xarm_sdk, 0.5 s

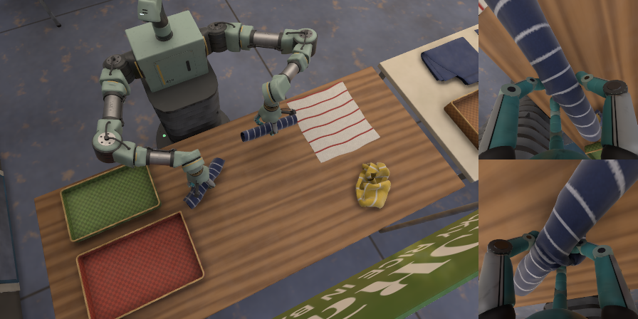R 539 -83 52, 5 3 -100, -79 -61 -6, 38, tips 0 -40 147, 12 16 143, -13 15 143. L 445 274 136, 3 0 -100, 100 0 3, 45, tips 0 39 148, 19 -18 145, -19 -18 144. Base. Camera 927 -88 1203, -34 16 -93, 41 91 1
right.set_servo_cartesian([539.5, -82.8, 51.8, -176.7, -0.2, -52.0])
right.set_gripper_position(225)
right.move_thumb(0.0, -39.9, 147.0)
right.move_index(11.9, 16.4, 142.7)
right.move_middle(-13.5, 15.2, 143.1)
left.set_servo_cartesian([444.9, 274.5, 136.4, 178.0, 0.0, 90.1])
left.set_gripper_position(270)
left.move_thumb(0.0, 39.4, 147.5)
left.move_index(19.3, -17.7, 144.9)
left.move_middle(-18.9, -18.0, 144.3)
base.move(0.0, 0.0, 0.0)

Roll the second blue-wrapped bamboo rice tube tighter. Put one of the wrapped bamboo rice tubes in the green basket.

right.set_servo_cartesian([563.6, -70.1, 81.1, -175.6, -0.2, -61.5])
right.set_gripper_position(135)
right.move_thumb(0.0, -17.2, 140.2)
right.move_index(5.2, 3.4, 137.7)
right.move_middle(-5.7, 3.3, 137.9)
left.set_servo_cartesian([444.7, 274.5, 137.3, 178.0, 0.0, 90.1])
left.set_gripper_position(183)
left.move_thumb(0.0, 19.3, 141.5)
left.move_index(11.4, -6.6, 140.4)
left.move_middle(-10.6, -6.0, 139.7)
base.move(0.0, -0.1, 0.0)
